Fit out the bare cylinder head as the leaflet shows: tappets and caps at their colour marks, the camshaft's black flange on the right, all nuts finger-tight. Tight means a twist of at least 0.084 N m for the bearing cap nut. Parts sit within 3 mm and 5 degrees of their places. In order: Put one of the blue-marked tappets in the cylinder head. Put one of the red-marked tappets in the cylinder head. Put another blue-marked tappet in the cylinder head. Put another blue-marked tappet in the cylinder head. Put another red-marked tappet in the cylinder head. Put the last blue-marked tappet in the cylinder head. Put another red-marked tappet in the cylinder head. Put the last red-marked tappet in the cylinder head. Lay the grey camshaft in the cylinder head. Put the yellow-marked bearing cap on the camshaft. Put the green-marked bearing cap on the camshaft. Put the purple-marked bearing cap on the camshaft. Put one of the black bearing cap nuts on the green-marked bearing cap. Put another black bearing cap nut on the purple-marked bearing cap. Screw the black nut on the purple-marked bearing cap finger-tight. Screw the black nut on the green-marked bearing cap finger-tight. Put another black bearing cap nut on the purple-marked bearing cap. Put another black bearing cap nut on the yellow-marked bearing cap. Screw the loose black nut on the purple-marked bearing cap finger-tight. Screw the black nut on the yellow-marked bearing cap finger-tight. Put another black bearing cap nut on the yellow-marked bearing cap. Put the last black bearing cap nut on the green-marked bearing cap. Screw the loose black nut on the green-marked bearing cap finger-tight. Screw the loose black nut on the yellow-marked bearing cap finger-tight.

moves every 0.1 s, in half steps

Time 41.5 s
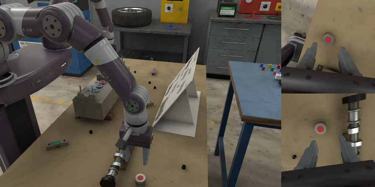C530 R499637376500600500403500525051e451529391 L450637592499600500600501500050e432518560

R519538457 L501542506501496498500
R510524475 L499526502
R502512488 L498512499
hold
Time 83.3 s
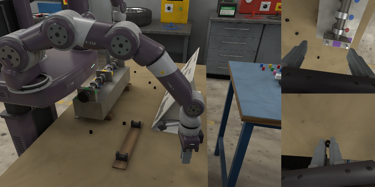C530 R540646387501600500497500600012e489541394 L475600553500600501403500525094e453485521

L597504475
L593534476
L584556477
L579566478
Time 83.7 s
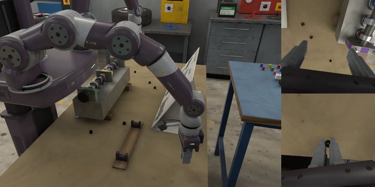C530 R540646388501600500497500600012e489541394 L495606548499600500403499525094e466491522

L576570478
L575574480
L572576480
L569580481
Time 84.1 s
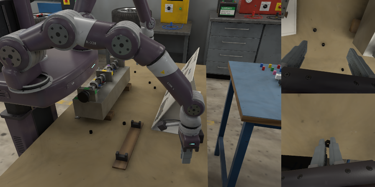C530 R540646388501600500497500600012e489541394 L511622544499600500403499525094e482504525

L559584483
L547590486501500498500
L530584491
L513566493
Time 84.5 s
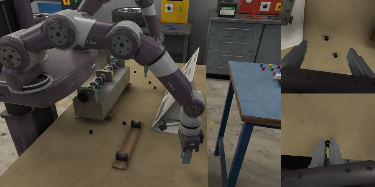C530 R540646388501600500497500600012e489541394 L521639541498600500403498524094e494521526

L504542495
hold
hold
hold
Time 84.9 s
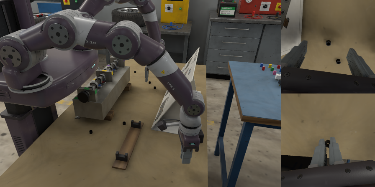C530 R540646388501600500497500600012e489541394 L522646540499600500403499525094e495525527

hold
L497518500500494497460
L496536499500488497460
L496544499500490500460
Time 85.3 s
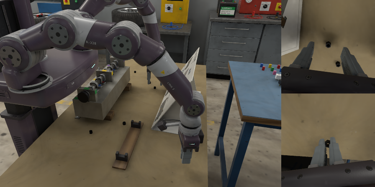C530 R540646388501600500497500600012e489541394 L522650540500600500402500520053e496529528

L497540498501494498477
L497522498
L497504498
L498498499
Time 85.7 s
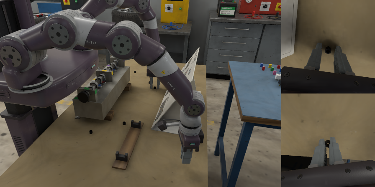C530 R540646388501600500497500600012e489541394 L522656540501600501402501518030e497534528

hold
L498498499500500500470
hold
hold
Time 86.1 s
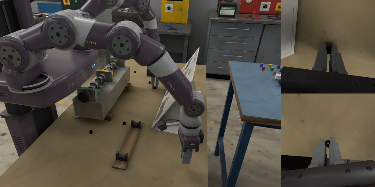C530 R540646388501600500497500600012e489541394 L522656540501600501402501518012e497534528

hold
R496494499500496500500 L497492498
R484480498500480500500 L494472488500490500500
R471464495500462500500 L491448475500478500500
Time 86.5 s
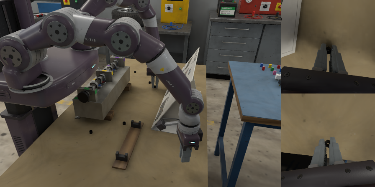C530 R539643388501600500487500599012e489539394 L521652539501600501401501513012e497531527

R461450492500446500500 L487434462500470500500
R458442492500438500500 L485430455499466502500
R458440492502436501500 L485430455499462502500
R455442492500436503500 L485432455499462502500
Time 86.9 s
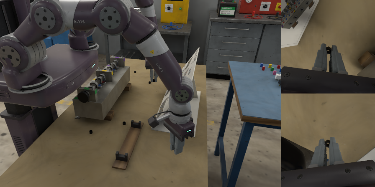C530 R530632386502600500445501584012e484524393 L519638530501600501401501487012e493518520

R455442492499436502500 L485434455499462502500
R457442494499436502500 L485434455499462502500
R461448495500442503500 L485432455499462502500
R467456494500452503500 L486434456499464502500
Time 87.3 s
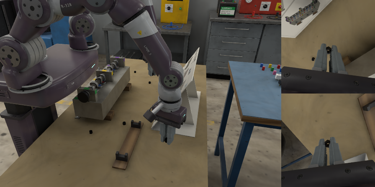C530 R522620385501600500415501552012e477512393 L516624521500600501408501460012e487505512

R474466494502462501500 L489444463499470502500
R480474497500470500500 L492458471499476502500
R488484498500484500500 L495476483500486500500
hold
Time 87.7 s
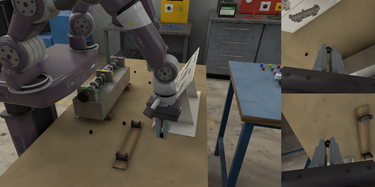C530 R519616384501600500407501536012e473506393 L514617516500600501415501447012e482498507

hold
hold
hold
B496504500
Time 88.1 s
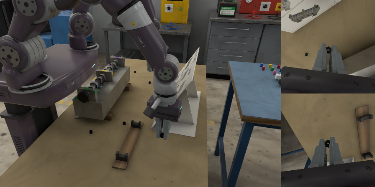C530 R519616385501600500407501536012e473506393 L515617516500600501415500447012e482498507

B490510500
B482518500
B475525500
B468532500
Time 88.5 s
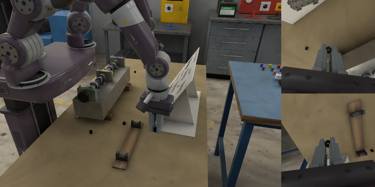C530 R514616392501600501407501537012e467506401 L510617523500600501415501447012e477498516

L496498505 B463537499
B458542499
B455545500
B453547500
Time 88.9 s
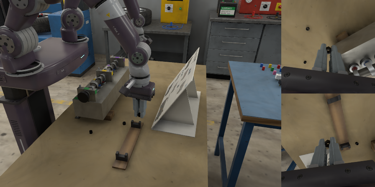C530 R501616413501600500407501537012e454506422 L497617545500600501415500447012e464498537

B452548499
B451549499
B453547500
B456544500
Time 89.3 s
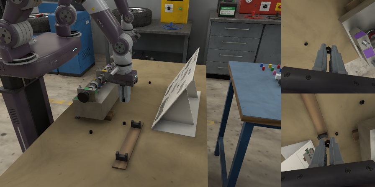C530 R485616439501600500407501537012e439506447 L481617570500600501415500448012e449498561

B460540500
B464536500
B470530500
B477523500
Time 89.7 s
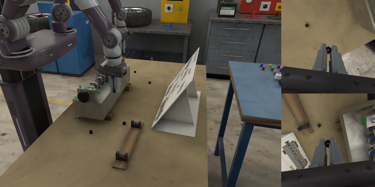C530 R473616459501600500407501537012e428507465 L469617590500600501415500448012e438498580

B485515500
B492508500
hold
hold
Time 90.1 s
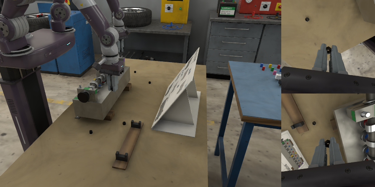C530 R471616462501600500407501537012e425507470 L467617593500600501415500448012e434498585

hold
hold
hold
hold
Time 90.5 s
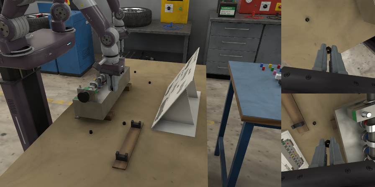C530 R471616462501600500407501537012e425506471 L467617593500600501415500448012e435498585

hold
hold
R487476497500472500500 L492484468500494500500
R474454497500444500500 L484468436500488500500
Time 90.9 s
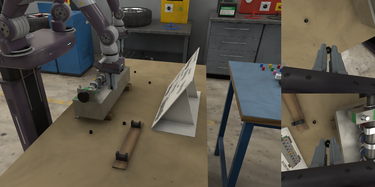C530 R470613462501600500403501523012e424505471 L467615589500600501416501445012e434497584

R457446494500426500500 L476456417500486500500
R443450491500420500500 L476454412498484499500
R439452490500416500500 L478454409498482499500
R440456488499416502500 L478458409499484502500
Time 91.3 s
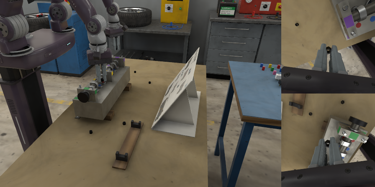C530 R458602460502600500406502465012e413494471 L462605570501600502424502435012e425489573

R442478482499420502500 L480468410499484502500
R446502478500430503500 L481480418497486500500
R464522481502456501500 L487506449497490500500
R483528492500482500500 L495528481
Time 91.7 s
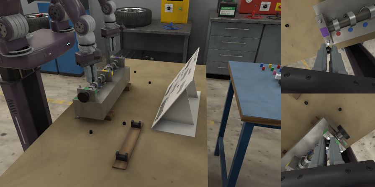C530 R450603457501600501428501431012e407491469 L458603557500600502429502429012e421487565

R496520499 L500524497497498500500
L499508502
hold
hold
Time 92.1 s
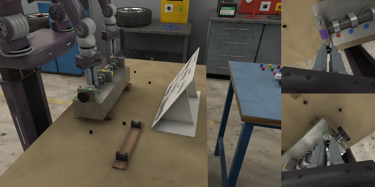C530 R449606457501600500429501429012e409492469 L459606557500600501430500429012e424489565

R497498500500498500500
hold
R500502500500500500500 L500502500
R500506500 L503506500
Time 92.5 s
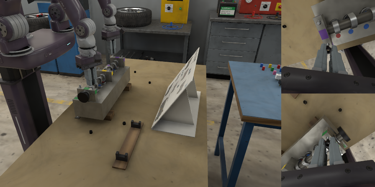C530 R449606456501600500430501429012e409493468 L459607557500600501430501429012e424489565

R500514500 L503512500498500499500
R500524500 L500522500
R500524500 L499522502
L499512502
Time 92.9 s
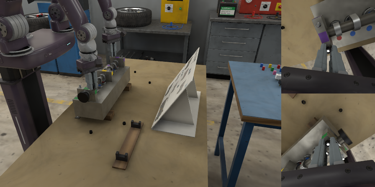C530 R450610456500600500430500429012e412495468 L459611557500600500430500429012e427492564

hold
hold
R500502500498548499500 L498500499500548500500
R500502500498598499500 L498500499500596500500
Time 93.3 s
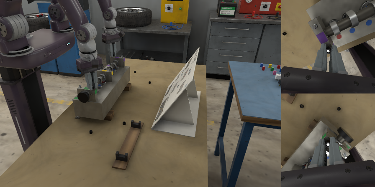C530 R450610456501600500415501447012e412495468 L459611557501600500415501447012e427492564

R500500500500616500500 L498500499500616500500
R500500500500618500500 L498500499500618500500
R500500500500618500500 L498500499500618500500
R500500500500618500500 L498500499500618500500
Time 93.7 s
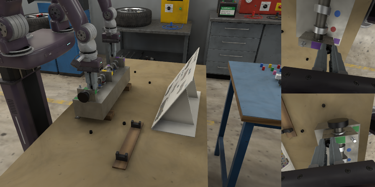C530 R450610456501600500405501530012e412496468 L459611557501600500405501531012e427492564

R500500500500618500500 L498500499500618500500
R500500500500620500500 L498500499500618500500
R500500500500620500500 L498500499500616500500
R500500500500620500500 L498500499500618500500
